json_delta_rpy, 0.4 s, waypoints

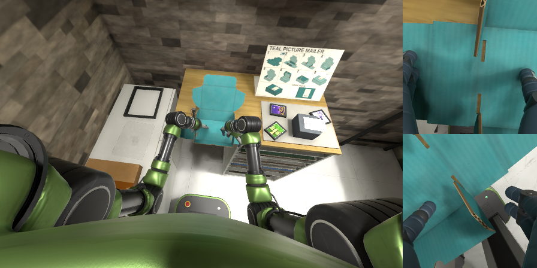R 479 -113 45, 3 -13 -99, -53 -84 10, 90, tips 0 -54 145, 12 53 147, -12 54 146. L 548 106 19, 42 3 -91, 0 -100 -4, 126, tips 0 76 145, 12 -74 147, -12 -75 146. Base. Camera 92 9 815, 46 6 -89, 13 -99 0

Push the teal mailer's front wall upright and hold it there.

{"right": {"position": {"x": -34.7, "y": 29.7, "z": -11.1}, "rotation": {"roll": 2.7, "pitch": 0.0, "yaw": -15.0}, "thumb": {"thumb_x": 0.0, "thumb_y": -0.5, "thumb_z": 0.3}, "index": {"index_x": 0.0, "index_y": 0.5, "index_z": 0.0}, "middle": {"middle_x": 0.0, "middle_y": -0.3, "middle_z": 0.0}}, "left": {"position": {"x": -3.0, "y": 0.7, "z": -14.6}, "rotation": {"roll": 2.1, "pitch": 1.0, "yaw": -0.4}, "thumb": {"thumb_x": 0.0, "thumb_y": -2.1, "thumb_z": 2.0}, "index": {"index_x": 0.0, "index_y": 0.1, "index_z": 0.1}, "middle": {"middle_x": 0.0, "middle_y": 3.0, "middle_z": 1.1}}, "base": {"forward": 0.0, "left": -0.1, "turn_left": 0.0}}
